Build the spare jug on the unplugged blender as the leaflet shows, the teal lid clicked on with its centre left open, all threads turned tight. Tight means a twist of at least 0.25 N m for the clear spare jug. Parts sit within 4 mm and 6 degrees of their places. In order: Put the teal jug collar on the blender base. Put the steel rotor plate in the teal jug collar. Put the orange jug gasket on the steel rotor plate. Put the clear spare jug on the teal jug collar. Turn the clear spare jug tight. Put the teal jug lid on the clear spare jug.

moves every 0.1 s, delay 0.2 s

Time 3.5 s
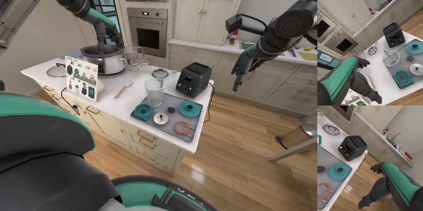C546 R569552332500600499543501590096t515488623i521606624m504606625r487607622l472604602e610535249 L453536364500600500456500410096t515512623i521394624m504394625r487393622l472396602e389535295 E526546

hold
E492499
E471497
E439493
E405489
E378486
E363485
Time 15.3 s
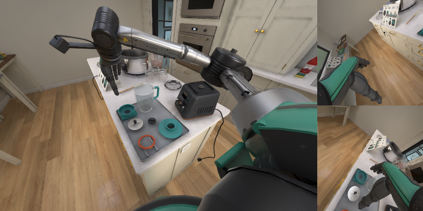C541 R453554343500600499450500587096t515488623i521606624m504606625r487607622l472604602e547529331 L362538264500600500549500413096t515512623i521394624m504394625r487393622l472396602e382543176 E470540

hold
hold
hold
hold
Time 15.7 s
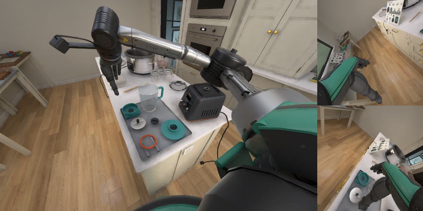C541 R454554343500600499450501587096t515488623i521606624m504606625r487607622l472604602e548529329 L362538264500600500549500413096t515512623i521394624m504394625r487393622l472396602e382543177 E470540

hold
hold
hold
hold
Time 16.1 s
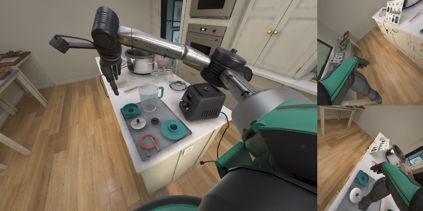C541 R453554343500600499450501587096t515488623i521606624m504606625r487607622l472604602e548529330 L362538264500600500549500413096t515512623i521394624m504394625r487393622l472396602e381543177 E470540

hold
hold
R500500499
R498501498499499501500
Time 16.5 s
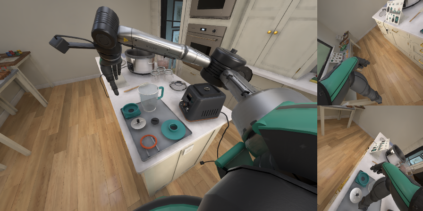C541 R454554343500600499450501587096t515488623i521606624m504606625r487607622l472604602e548529330 L362538264500600500549500413096t515512623i521394624m504394625r487393622l472396602e382543177 E470540

R495503496497498502500
R493505493495497503500e501499500
R490507490494497504500e502499500
R488508488493496505500e500499500
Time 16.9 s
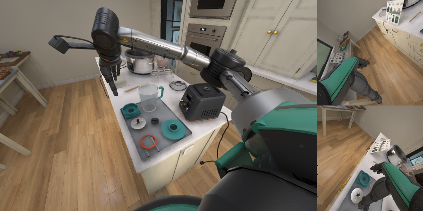C541 R452555341498600496448502586096t515488623i521606624m504606625r487607622l472604602e548529330 L362538264500600500549500413096t515512623i521394624m504394625r487393622l472396602e381543177 E470540

R486509485490495506500e500500500
R484509482488495507500e500500500
R482509479487496509500e500500500
R481508476485496510500e500500500
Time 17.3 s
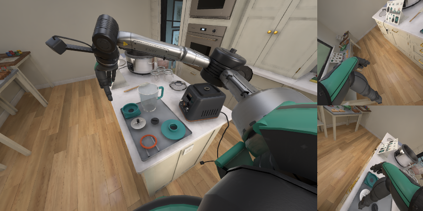C541 R446558335491598484443509581096t515488623i521606624m504606625r487607622l472604602e548529330 L362538264500600500549500413096t515512623i521394624m504394625r487393622l472396602e381542177 E470540

R480507474482496511500e500500500
R479504474480497513500e500500500
R479501473479499514500e501501500
R479497474477501515500e501501500
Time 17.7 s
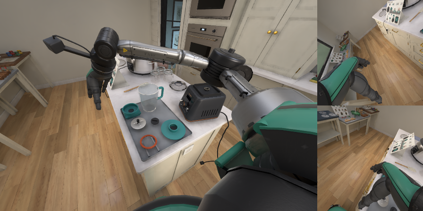C541 R437562324479590460436518575096t515488623i521606624m504606625r487607622l472604602e548529330 L362538264500600500549500413096t515512623i521394624m504394625r487393622l472396602e381543177 E470540

R478493477474502516500e501501500
R478490482472505516500e501501500
R478486488471508517500e501501500
R478482495470511517500e501501500
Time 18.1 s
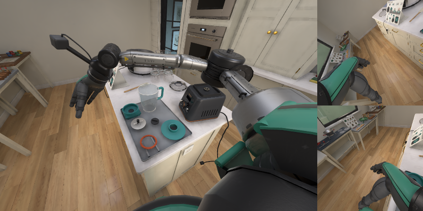C541 R427560312461564434432529568096t515488623i521606624m504606625r487607622l472604602e548530330 L362539264500600500549500413096t515512623i521394624m504394625r487393622l472396602e381543177 E470540

R479480506468514517500e502502500
R479479517464519517500e498504501
R478478531456525517500e495508501
R479482545448529515500e494510500
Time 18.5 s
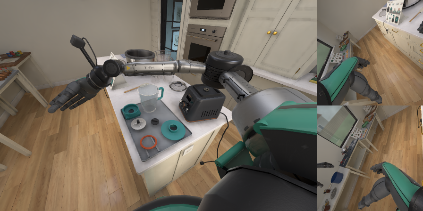C541 R417550312438518424435543563096t515488623i521606624m504606625r487607622l472604602e548531330 L362539264500600500549500413096t515512623i521394624m504394625r487393622l472396602e381543177 E470540

R484480552441529512500
R493484546433523510500
R500488536427517509500
R504488529426512509500
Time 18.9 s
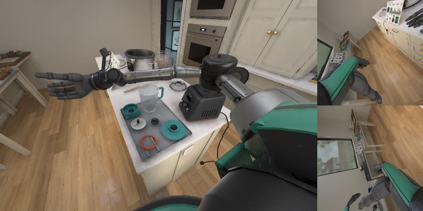C541 R408540332416457466446574540096t515488623i521606624m504606625r487607622l472604602e545536330 L362539264500600500549500413096t515512623i521394624m504394625r487393622l472396602e382544177 E470540

R505493524426509509500
R506500521426508510500
R506505517425507510500
R506509512425506511500e503509500
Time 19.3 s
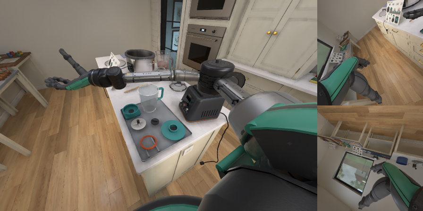C541 R409536347423450539437568464096t515488623i521606624m504606625r487607622l472604602e546538330 L362539264500600500549500413096t515512623i521394624m504394625r487393622l472396602e381544177 E470540

R505511505426506511500
R505512499426506510500
R504508493426505510500e501505500
R504507488427505510500e502507499
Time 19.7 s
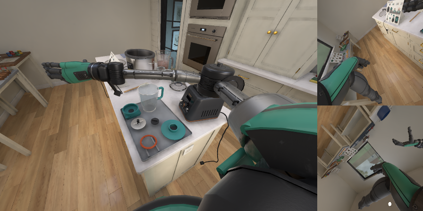C541 R412541352433507574426493433096t515488623i521606624m504606625r487607622l472604602e547541329 L362538264500600500549500413096t515512623i521394624m504394625r487393622l472396602e381542177 E470540

R503505485429505509500e502507499
R504503488432508507500e502505499
R506509503443515499500e499501500
R509512521462522490500e493493501
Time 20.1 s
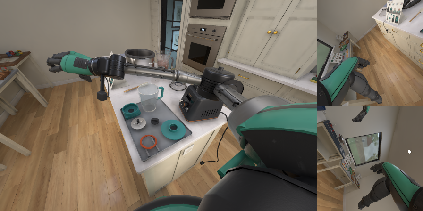C541 R414546346433563538428433484096t515488623i521606624m504606625r487607622l472604602e547544329 L362538264500600500549500413096t515512623i521394624m504394625r487393622l472396602e381543177 E470540

R514514532477525484500e491488501
R519513534484526483500e490487501
R523510530487526484500e489485501
R526508526489526485500e491488500
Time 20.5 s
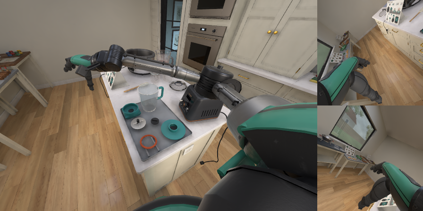C541 R420553354452586517424450542096t515488623i521606624m504606625r487607622l472604602e544540329 L362538264500600500549500413096t515512623i521394624m504394625r487393622l472396602e381542177 E470540

R528503523491526486500e490486500
R529500519491525487500
R530500515492524488500
R529496512494523490500
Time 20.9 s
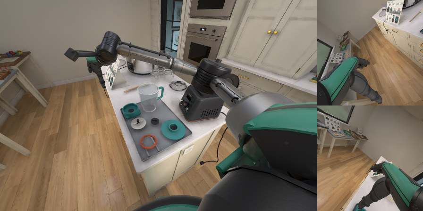C541 R431556365477596514439475575096t515488623i521606624m504606625r487607622l472604602e540534330 L362538264500600500549500413096t515512623i521394624m504394625r487393622l472396602e381542177 E470540

R528495509495522491500
R527493507495521491500
R525493505496519492500
R522492503497517493500
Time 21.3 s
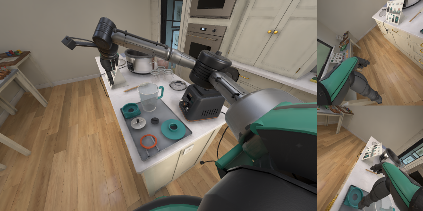C541 R444554369495600508465490593096t515488623i521606624m504606625r487607622l472604602e538529329 L362538264500600500549500413096t515512623i521394624m504394625r487393622l472396602e381542177 E470540

R521493501497516493500
R519493500498514494500
R516493500499512495500
R513494499499510496500
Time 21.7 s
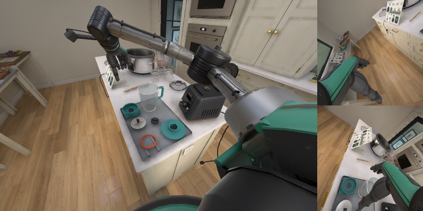C541 R454552370506600502490498599096t515488623i521606624m504606625r487607622l472604602e536526329 L362538264500600500549500413096t515512623i521394624m504394625r487393622l472396602e381542177 E470540

R510495499499508496500
R508496499499506497500
R505497499500504498500
hold
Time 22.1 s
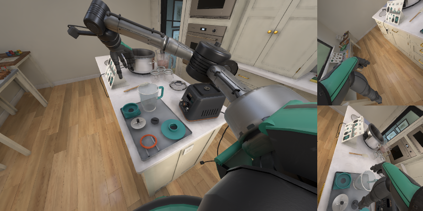C541 R460549369511599500504500600096t515488623i521606624m504606625r487607622l472604602e534524328 L362538264500600500549500413096t515512623i521394624m504394625r487393622l472396602e381542177 E470540

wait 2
Rt500499500i500501500
Rt500494498i500507497m500504498r500502499
Rt500486493i500514492m500512493r500508496l500504497
Rt500481487i500521486m500517488r500514491l499509493
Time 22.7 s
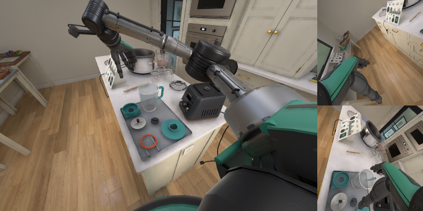C541 R461549369512599500506500600096t515486623i521607624m504607625r487607621l472604602e534524328 L362538264500600500549500413096t515512623i521394624m504394625r487393622l472396602e381542177 E470540

Rt500482486i500519485m500516488r500515489l498517485
Rt498490491m500512491r500515488
Rt500496495m500508494r500511491
Rt500498498
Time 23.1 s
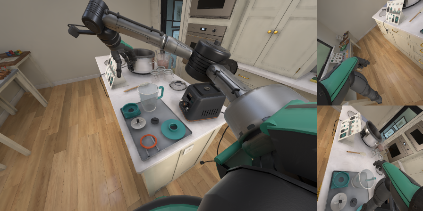C541 R461549369512599500506500600096t515465608i521628609m504626611r487624610l471617592e534524328 L362538264500600500549500413096t515512623i521394624m504394625r487393622l472396602e381542177 E470540

Rl499504496
R500504502t500504505i500494505m500493506r500494505l501495505
R497514505t500511509i500488509m500487510r500488510
R494526509t500512509i500488510r500488510l501495505
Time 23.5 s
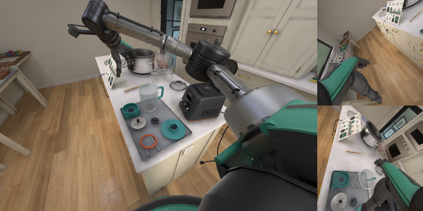C541 R460549369512599500506500600096t515464608i521628608m504629610r487629606l471620589e534524328 L362538264500600500549500413096t515512623i521394624m504394625r487393622l472396602e381542177 E470540

R490538513t501507505i500499501m500499500r500494504l500499500
R488545516t501512505i500494502m500498500r500497502l500499501
R487548516t500496497i500497501m500498502
R488549516t500497498
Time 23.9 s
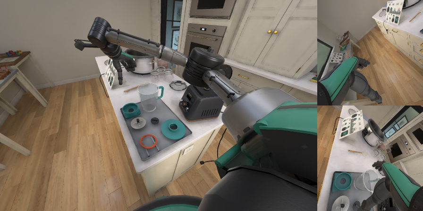C541 R457564374513599499506500600096t515477617i521619615m504620616r487618614l472614595e531531328 L362538264500600500549500413096t515512623i521394624m504394625r487393622l472396602e381542177 E470540

R489551514t500497499i500500501m500498502e489519496
R492552511500500501500t500502502e490518496
R495552508t500511504i500495502m500495501
R496552505t500500499i500500501m500499500
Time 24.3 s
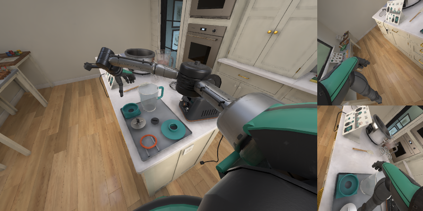C541 R452586380512599499506501600096t515476617i521616618m504617619r487617615l472614595e526540327 L362538264500600500549500413096t515512623i521394624m504394625r487393622l472396602e381542177 E470540

R498549503t500499499i500501500m500501500
R499542501
R500534501
R500525500t500499500
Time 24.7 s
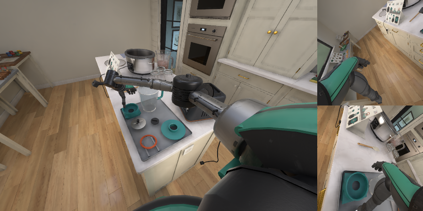C541 R451607382512599498506501600096t515478617i521616618m504616619r487617615l472614595e523549324 L362538264500600500549500413096t515512623i521394624m504394625r487393622l472396602e381542177 E470540

R500516499
R500508500
R500503500
hold
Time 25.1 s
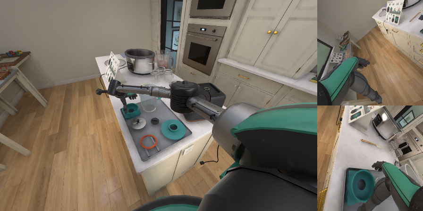C541 R451615382512599499506501600096t515477617i521616618m504617619r487617615l472614595e522553323 L362538264500600500549500413096t515512623i521394624m504394625r487393622l472396602e381542177 E470540

hold
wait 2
R500506500
R500512500500499499500
R500515500
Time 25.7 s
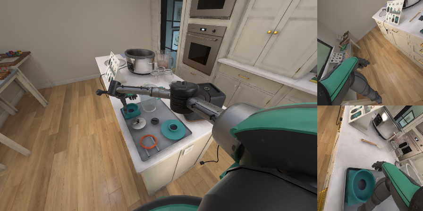C541 R451616382512599499506500600096t515477617i521616618m504617619r487617615l472614595e521553323 L362538264500600500549500413096t515512623i521394624m504394625r487393622l472396602e381542177 E470540

R500514500
R500511500
R500506500
Re499497501
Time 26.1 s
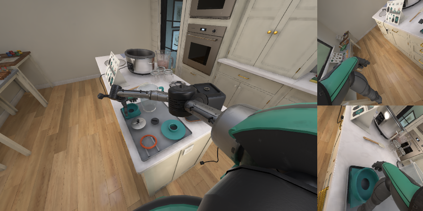C541 R451622382513599499505500600096t515477617i521616618m504617619r487617615l472614595e520556321 L362538264500600500549500413096t515512623i521394624m504394625r487393622l472396602e381542177 E470540

hold
hold
hold
Rt500505503i500494503m500494503r500494504l500495504
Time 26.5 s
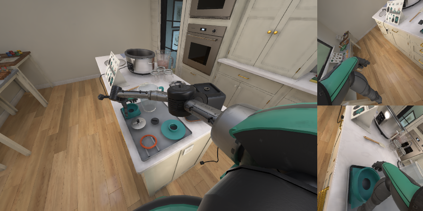C541 R451622382513599499505500600096t515477617i521616618m504617619r487617615l472614595e520555321 L362538264500600500549500413096t515512623i521394624m504394625r487393622l472396602e381542177 E470540

Rt500511506i500489506m500489506r500489506l500490507
Rt500511506i500489506m500488505r500488505l500490507
Rt500508504i500490504m500489503r500488503l501490506
Rt500501501i500502499m500495501r500490501l501492504
Rt500514503i500496501m500499500r500499500l500499500
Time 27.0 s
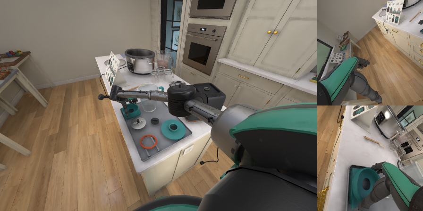C541 R451622382513599499505500600096t515485622i521607624m504606625r488604621l472603603e520555322 L362538264500600500549500413096t515512623i521394624m504394625r487393622l472396602e381542177 E470540

Rt500528505i500491502m500498500r500503500
Rt500537505i499484504m500494501r500502500
Rt500532504i499483504m500490501r500494501
Rt501534504i499478506m500485502r501492502l500498502
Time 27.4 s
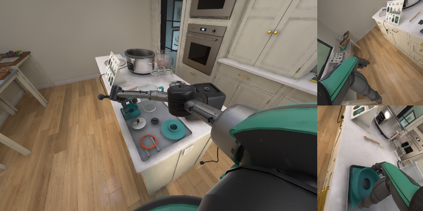C541 R451622382513599499505500600096t515490623i521607623m504608624r487604621l472601603e520555322 L362538264500600500549500413096t515512623i521394624m504394625r487393622l472396602e381542177 E470540

R500499500
R500497500m501486502r501493501
R500491499t500536504m501488501r501496501
R500480499
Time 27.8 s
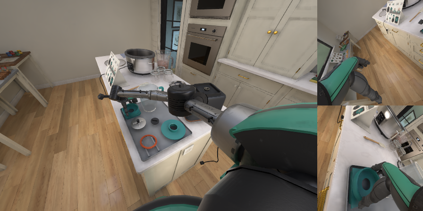C541 R451621382512599499505500600096t516487623i521607624m503605625r487601622l472600605e520555322 L362538264500600500549500413096t515512623i521394624m504394625r487393622l472396602e381542177 E470540

R501468494500501500500
R502458487500502500500
R503453479500502500500
R503450475500502500500e514480508
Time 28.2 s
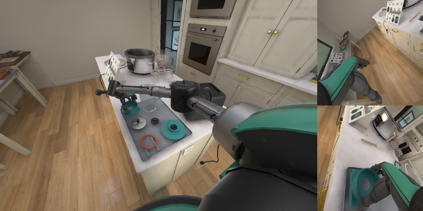C541 R451610379512599499507500600096t516487623i522606624m504605625r488601622l472599605e524550324 L362538264500600500549500413096t515512623i521394624m504394625r487393622l472396602e381542177 E470540

R504450472500503500500e511479507
R504449472499503499500e507478505
R506449472499503499500
R510449472499503499500
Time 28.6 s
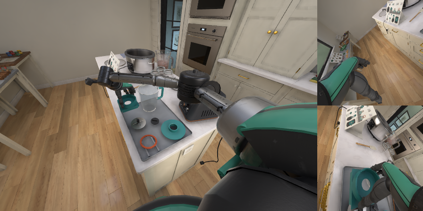C541 R453589368512599499511500599096t516487623i522606624m504605625r488601622l472599605e529542327 L362538264500600500549500413096t515512623i521394624m504394625r487393622l472396602e381542177 E470540

R519453475499503500500t499538505i498480505m501490501e515479504
R530458480499503500500e526469505
R543467488500504499500e538463504
R552480496499504499500e548468500
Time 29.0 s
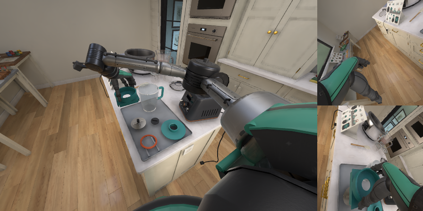C541 R461569358512599499515500599096t515487623i521606624m504605626r488602622l472599605e537532329 L362538264500600500549500413096t515512623i521394624m504394625r487393622l472396602e382542177 E470540

R556489502499503499500e552472496
R558497505499503499500e555481492
R558500507499503500500e553495490
R557501507499503500500e552504487
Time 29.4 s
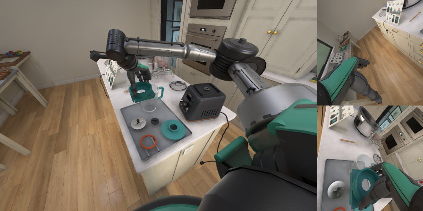C541 R483564358512599498519499598096t515487623i521606624m504605626r487602622l472599605e558521328 L362538264500600500549500413096t515512623i521394624m504394625r487393622l472396602e381542177 E470540

R557500508499503499500e549506484
R557502507499503499500e549508480
R557500507500503499500
R557500507500503499500
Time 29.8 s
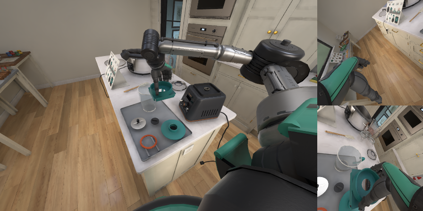C541 R508565361512599497524500597096t515487623i521606624m504605626r487602622l472599605e580524321 L362538264500600500549500413096t515512623i521394624m504394625r487393622l472396602e381542177 E470540

R557501507500503499500
R557501508500503500500
R557501507500503500500
R557500507500503499500
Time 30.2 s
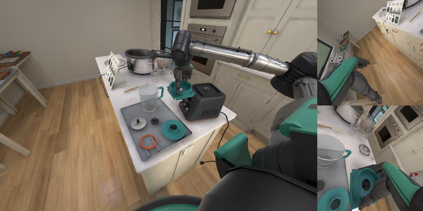C541 R532566364512599496528500596096t515487623i521606624m504605626r488602622l472599605e598529308 L362538264500600500549500413096t515512623i521394624m504394625r487393622l472396602e381542177 E470540

R556500507500503499500t501538505r501497500
R556500508500503500500
R557501507500503500500
R557501507500503499500
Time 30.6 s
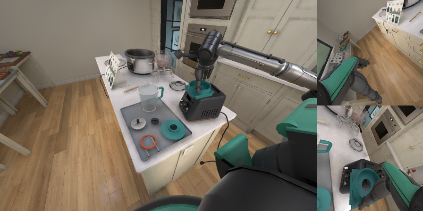C541 R556566367512599496532500595096t515487623i521607624m504605626r488602622l472599605e609534294 L362538264500600500549500413096t515512623i521394624m504394625r487393622l472396602e381542177 E470540

R553501506500502499500e511509474
R545500505500502500500t501538505r500496501e508511479
R533500504500502500500e505506487
R520499503
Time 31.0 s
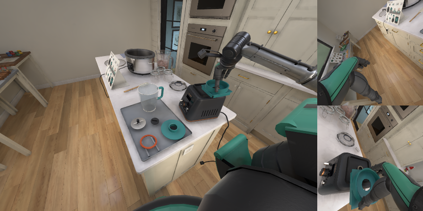C541 R578566370512599495535501594096t515487623i521607624m504605626r487602622l472599605e614538282 L362538264500600500549500413096t515512623i521394624m504394625r487393622l472396602e381542177 E470540

R509500501
R503499500
hold
R500499500
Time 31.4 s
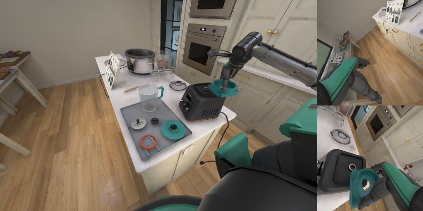C541 R584566371512599495536500593096t515487623i521607624m504605626r487602622l472599605e615538280 L362538264500600500549500413096t515512623i521394624m504394625r487393622l472396602e381542177 E470540

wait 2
R494500508499500499500
R487501517498501498500
R481502526498501497500
R478502531497500497500
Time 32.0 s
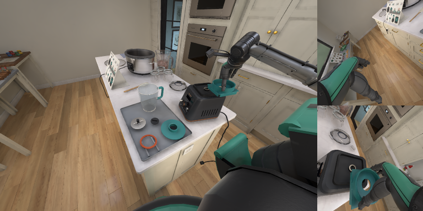C541 R582567374513599494536501593096t515487623i521607624m504605626r487602622l472599605e613536285 L362538264500600500549500413096t515512623i521394624m504394625r487393622l472396602e381542177 E470540

R479502530497500497500
R482502524498500497500
R488501516499500498500
R494500508
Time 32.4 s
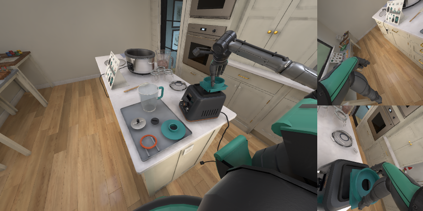C541 R574568386518598489537504593096t515487623i521607624m504605626r487602622l472599605e606533299 L362538264500600500549500413096t515512623i521394624m504394625r487393622l472396602e382542177 E470540

R498503503
R500507500
R500507500
R500505500
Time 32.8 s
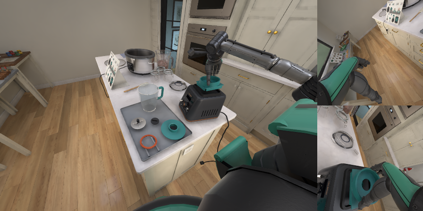C541 R572570388518598489537504593096t515487623i521607624m504605626r487602622l472599605e604532302 L362538264500600500549500413096t515512623i521394624m504394625r487393622l472396602e381542177 E470540

R497503502
R495501503i497479504m501490500r502496501
R495499503
R497500501501500501500
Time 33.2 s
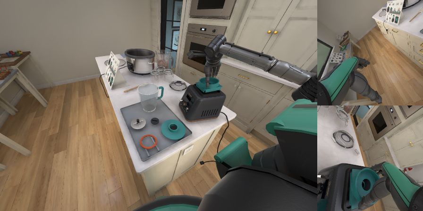C541 R571572389518598489537504593096t515487623i521607624m504605626r487602622l472599605e603532302 L362538264500600500549500413096t515512623i521394624m504394625r487393622l472396602e381542177 E470540

R500502500503500503500
R502504499504500506500
R505506497505500507500
R506507496505500507500
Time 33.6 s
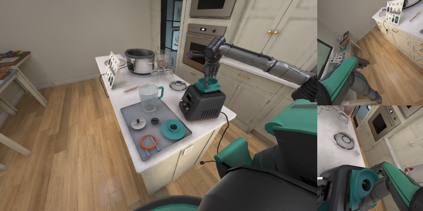C541 R570573389514599492536502593096t514486622i521606624m504604625r488601622l472599605e605533301 L362538264500600500549500413096t515512623i521394624m504394625r487393622l472396602e381542177 E470540

R505507497503501505500
R503505498
R501502498501500501500
Ri498481505m502492501r501498500
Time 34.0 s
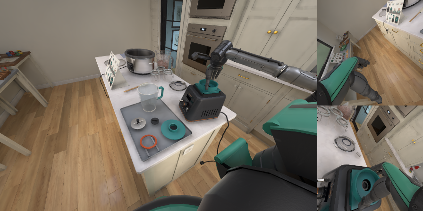C541 R572576388506600497537501593096t515486622i521606624m504604625r488601623l472599605e608534296 L362538264500600500549500413096t515512623i521394624m504394625r487393622l472396602e381542177 E470540

hold
R501500500
hold
hold
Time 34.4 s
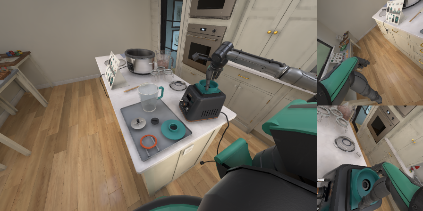C541 R572576388506600498537500593096t515487623i521606624m504605625r488602622l472599605e608534295 L362538264500600500549500413096t515512623i521394624m504394625r487393622l472396602e381542177 E470540

R500500500t500519505i499490503m501495501r500498500
Rt500499500i500501500m500499500r500499500
Rm500501500r500501500l500501500
Rt500499500i500502499m500502499r500502500l500502499
Rt500499500i500502499m500503499r500503500l500502499
Rt500499499i500505497m500503498r500503500l500503499
Rt500493495i500512493m500508495r500511495l500511492
